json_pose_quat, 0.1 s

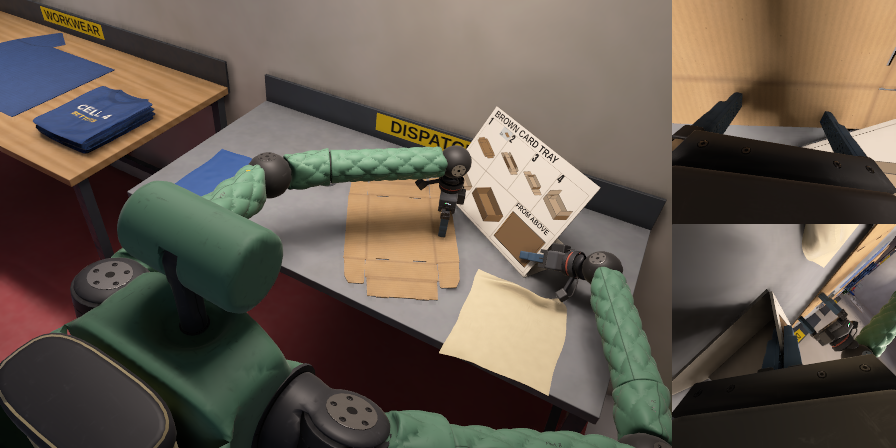R 918 -306 45, 24 86 -44, -74 46 50, 3. L 956 -52 23, 2 0 -100, 94 33 2, 110. Base. Camera -247 -439 1054, 64 41 -65, 55 -83 2
{"right": {"position": [0.918, -0.306, 0.045], "rotation": [0.309, -0.297, 0.796, 0.428], "gripper": 0.003}, "left": {"position": [0.956, -0.052, 0.023], "rotation": [0.010, 0.578, 0.816, 0.006], "gripper": 0.110}, "base": [0.000, 0.000, 0.000]}

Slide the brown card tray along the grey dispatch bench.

{"right": {"position": [0.918, -0.306, 0.044], "rotation": [0.312, -0.299, 0.795, 0.425], "gripper": 0.000}, "left": {"position": [0.955, -0.051, 0.019], "rotation": [0.002, 0.571, 0.821, 0.001]}}
